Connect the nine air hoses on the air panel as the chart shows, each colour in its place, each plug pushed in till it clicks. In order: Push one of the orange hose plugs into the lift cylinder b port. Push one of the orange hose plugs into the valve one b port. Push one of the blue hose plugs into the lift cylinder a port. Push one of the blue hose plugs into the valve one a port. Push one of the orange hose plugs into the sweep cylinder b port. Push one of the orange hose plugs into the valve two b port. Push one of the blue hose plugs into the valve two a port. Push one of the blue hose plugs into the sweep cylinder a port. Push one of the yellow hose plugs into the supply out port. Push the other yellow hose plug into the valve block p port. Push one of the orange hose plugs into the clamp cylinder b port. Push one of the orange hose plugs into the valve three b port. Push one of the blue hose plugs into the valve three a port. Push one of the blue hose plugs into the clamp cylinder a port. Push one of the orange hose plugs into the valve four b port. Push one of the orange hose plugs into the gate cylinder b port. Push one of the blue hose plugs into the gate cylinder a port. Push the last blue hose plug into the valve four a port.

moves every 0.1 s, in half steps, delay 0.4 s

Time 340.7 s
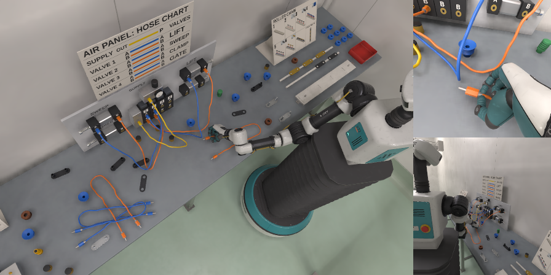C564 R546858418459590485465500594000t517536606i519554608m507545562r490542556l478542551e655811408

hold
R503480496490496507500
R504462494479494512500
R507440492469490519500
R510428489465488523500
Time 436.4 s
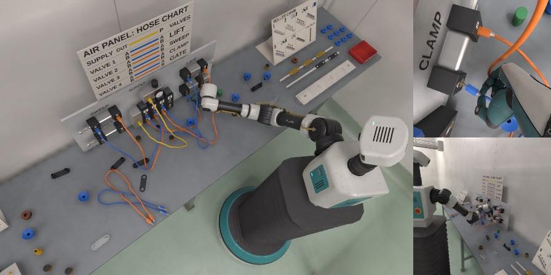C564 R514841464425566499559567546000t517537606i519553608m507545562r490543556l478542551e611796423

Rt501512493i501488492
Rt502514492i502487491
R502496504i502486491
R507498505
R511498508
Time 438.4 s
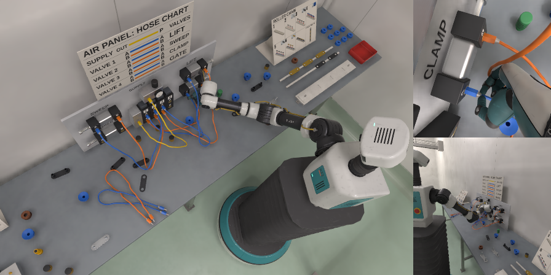C564 R514841468425566499558567546000t517537607i519553608m507545562r490543556l478542551e609794423

hold
hold
hold
Rt502513493i503488492m500500501r500499501l500499501
Rt501506496i501497496m500498503r500500503l501498503
Rt501497500i500507498m500498509r500496506l501498506
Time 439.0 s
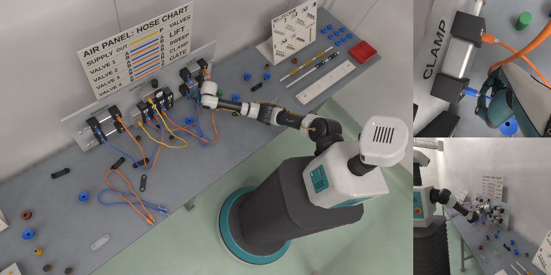C564 R515841468425566499558567546000t517537607i519553609m507545562r490543556l478542551e610794424

Rt501494500i499511499m500499506r500498505l501498507
R505498497t501492501i499511500m500500504r500499503
Ri498508501m499501505r500500502
Rt500498500i499505500r500500502l500500502
R501496497m500500504r500500502
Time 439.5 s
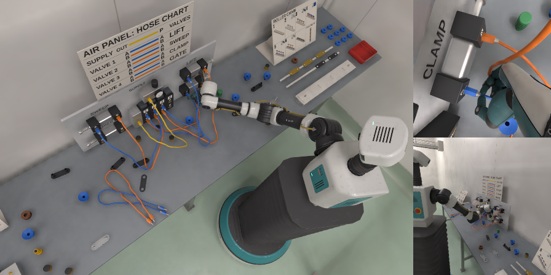C564 R515841468425566499558567546000t517536606i519556607m507543568r490541560l478540555e610794424

R504492498i500501500r500500502
R508482498i500499500r500500502
R515476494
R524474485i500498500
R531476477i500498501
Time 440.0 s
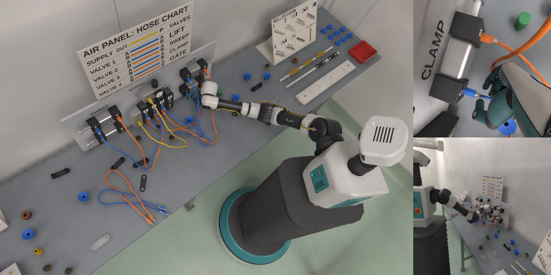C564 R515841468425566499559567546010t518530607i517567607m506543574r490541564l478539560e611794424

R537476467i500497501
R538474465
R538472460
R538470460i500500499
R533470463i500500499
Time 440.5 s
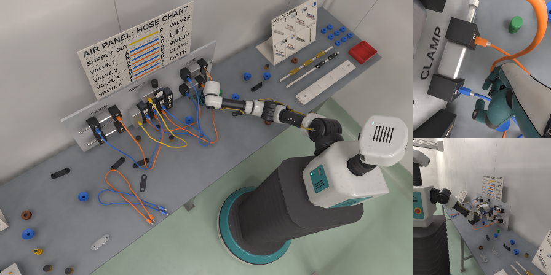C564 R520837465425566499559567546009t518530607i517565608m506543574r490540566l478539560e619794430

R524478472
R511488486
hold
R499496498
hold
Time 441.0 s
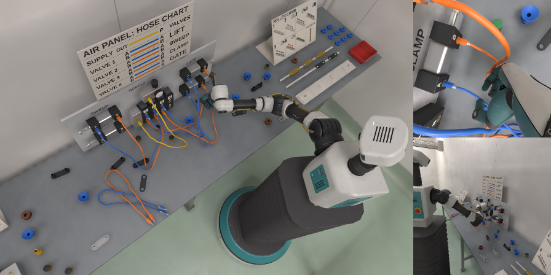C564 R528831457425566499558567546008t518530607i518564608m507543574r490540566l478539560e629789437

hold
hold
R501496497
R500496496
hold
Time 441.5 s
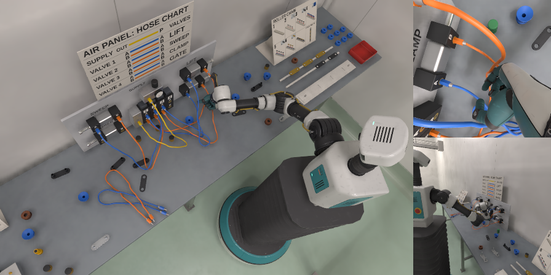C564 R529830456425566499558567546008t518530607i518564608m507543574r490540566l478539560e630789438

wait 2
R505494493508502498500t500498500i500502500
R512490485517504493500
R519486476527506491500i500502500
R524482472536508488500
R529476465544512489500
R531466452546514489500
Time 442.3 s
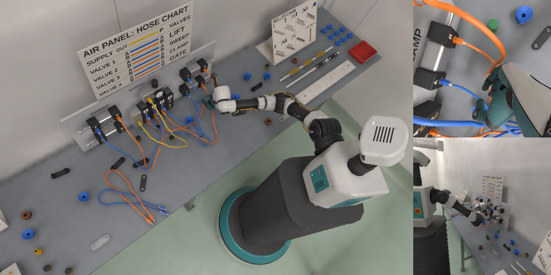C564 R529830455426567501559565548010t518529607i518565608m507543574r490540566l478539560e629791436

R529442431538518500500
R522418412523520515500
R504412408507512526500
R488422425497500524500
R483444484499480503500
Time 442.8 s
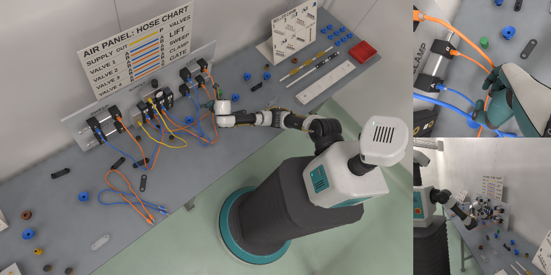C564 R536825448433568528568543559011t518528607i518566608m506543574r490540566l478539560e625808415

R488462547509466478500
R498470596517460459500
R505470610519464454500
R512464609515468451500
R515462603513474451500
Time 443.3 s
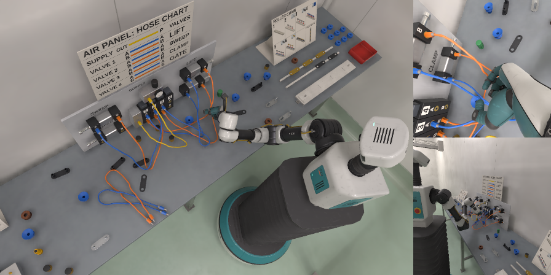C564 R535808435426560531563547562011t518528607i518566608m506543574r490540566l478539560e621809410

R517464593508478455500
R517470577503484462500
R511480548501490477500
R506488520
R501496502501500497500
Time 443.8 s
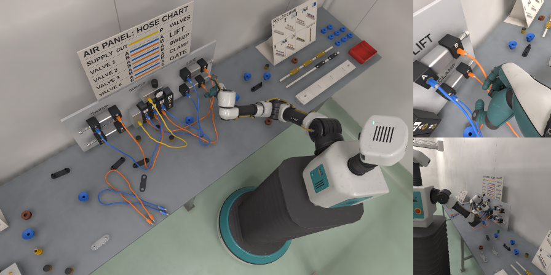C564 R538802460446581522555514582011t518528607i518566608m506543574r490540566l478539560e623788436

hold
R500498496
hold
hold
hold
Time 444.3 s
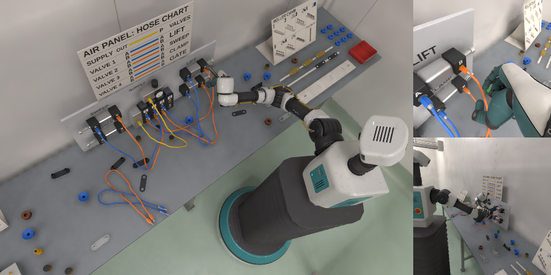C564 R540799469457588520552506585011t518528607i518566608m506543574r490540566l478539560e624782441

B502502499
B506505496
B512509493
B517514491
B521518489
B526521486
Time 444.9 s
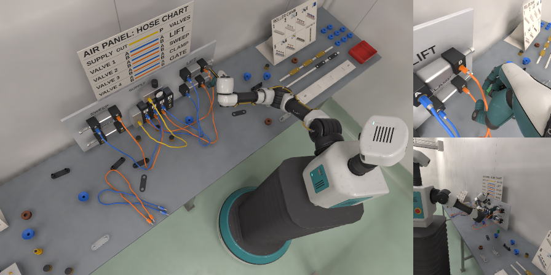C564 R540799469457588520552506585011t518528607i518566608m506543574r490540566l478539560e623782440

B530524483
B534528480
B538531479
B542533477
B545536475
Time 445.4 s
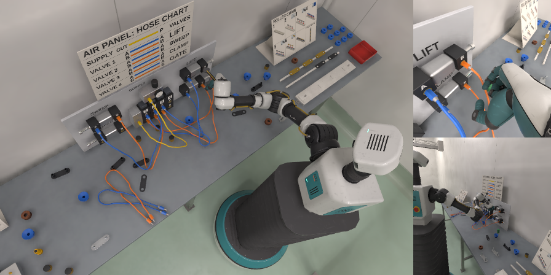C564 R537799463458588522555506583011t518528607i518566608m506543574r490540566l478539560e618783430

B547537474
B550540472
B553541470
B553542470
B555543470
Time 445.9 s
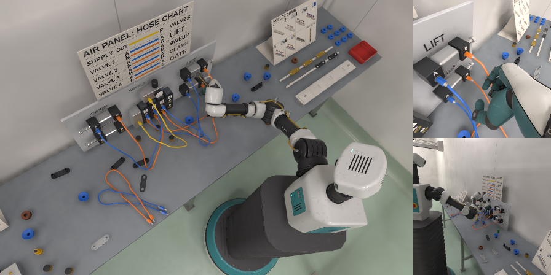C564 R529799453460588525562506578011t518528607i518566608m506543574r490540566l478539560e607782413

B556545469
B555544469
B555544469
B555543470
B555543470
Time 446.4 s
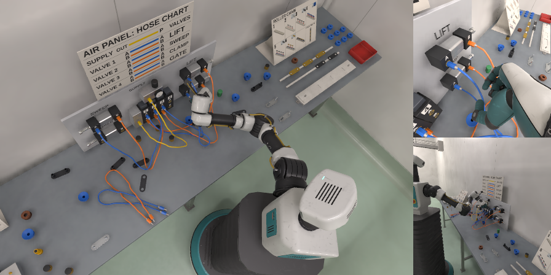C564 R518799442463588529570506571011t518528607i518566608m506543574r490540566l478539560e591782393

B553542470
B551540471
B548538473
B544535476
B541533477
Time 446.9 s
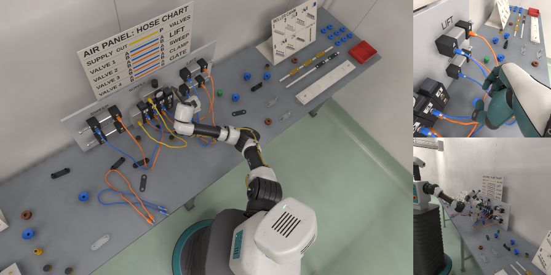C564 R505799431466588533577506563011t518528607i518566608m506543574r490540566l478539560e573782375

B538530479
B534528481
B530525483
B526521485
B521517488
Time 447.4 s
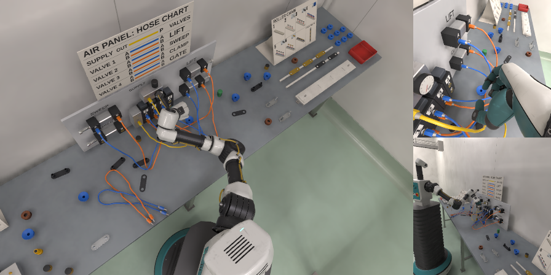C564 R494799423470588536583506555011t518528607i518566608m506543574r490540566l478539560e556782361

B516513491
B512509493
B507506496
hold
hold
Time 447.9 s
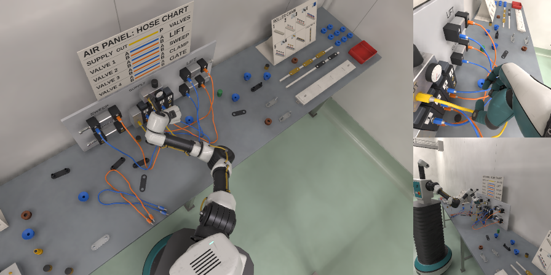C564 R486799418472588538586506551011t518528607i518566608m506543574r490540566l478539560e547782354

hold
hold
hold
hold
R516508506494496491500
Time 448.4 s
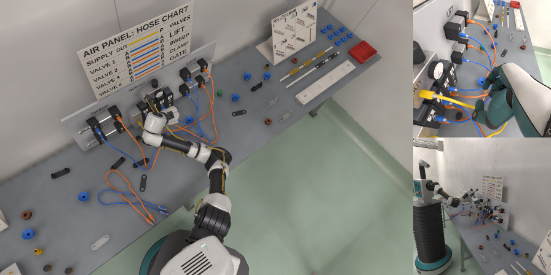C564 R486799418472588538586506550011t518528607i518566608m507543574r490540566l478539560e545782353

R536520515488492482500
R558532525482486473500
R569536527478482468500
R571536526475482469500
R566534523474482470500
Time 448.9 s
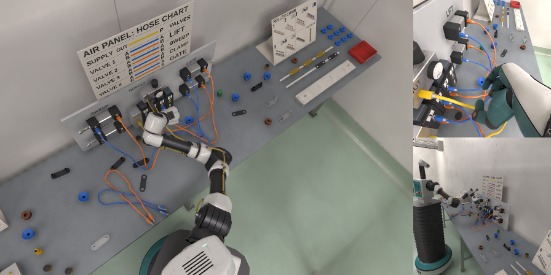C564 R488801419476591534585503552011t518528607i518566608m506543574r490540566l478539560e548780354

R555530515478484476500
R542524509481486482500
R524512504489490491500
hold
hold
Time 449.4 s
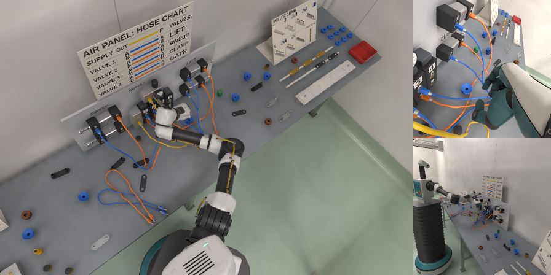C564 R505811425495599514577495564011t518528607i518566608m506543574r490540566l478539560e558764359

hold
hold
Rt500499501i500501502
Rt500494509i498509511
Rt501481517i497524517
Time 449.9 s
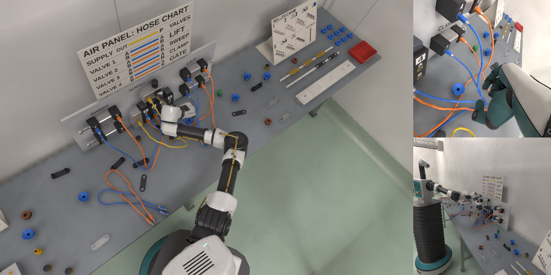C564 R508813425499600509574495568011t518528607i518566608m506543574r490540566l478539560e559757360

Rt501468516i498532514
Rt499468508i500526505
Rt498479500i501514499
Rt497490498i501507498
Rt498495499i500504499
hold
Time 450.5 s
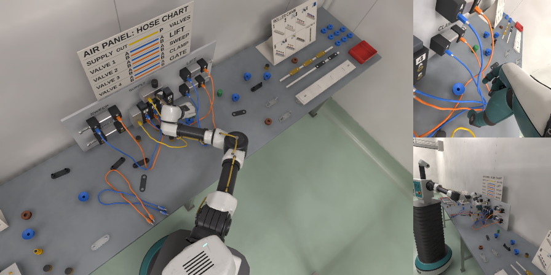C564 R508813425499600509574495568057t519498625i515599626m506543574r490540566l478539560e559757360

Rt499499500
hold
hold
hold
hold
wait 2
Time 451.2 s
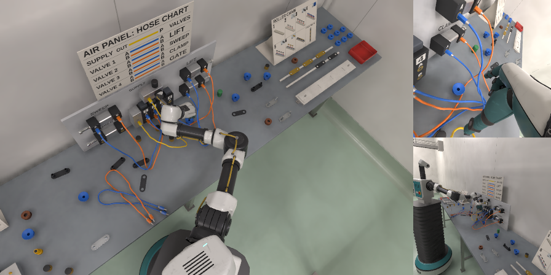C564 R508813425499600509574495568071t515488623i515605624m506543574r490540566l478539560e559757360

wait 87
R504508505t500511502i500483502
R506518516t500512501
R509532526t500512501i500485501
R512534529t500510500i500497500
R512540529t500504500i500497500
R511542527t500504500
R512544522t500501500i500499500
R514546522t500510500i500492500m500500498r500500499l501500498
